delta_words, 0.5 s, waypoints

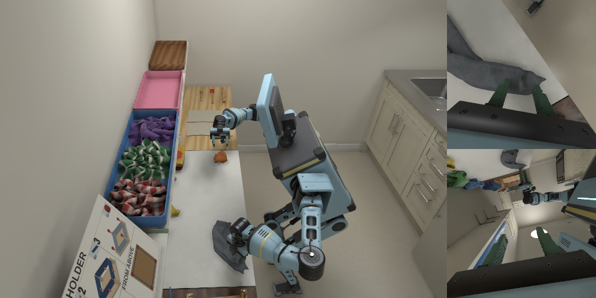R 2 1077 1405, 4 -1 -100, 100 0 4, 60. L 89 1304 858, 1 100 1, 65 0 -76, 48. Base. Camera 1348, 1 62 78, 100 -2 0

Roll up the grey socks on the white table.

R right 0 close 1 L right 8 up 20 near 8 ccw 2 open 5 B500500500
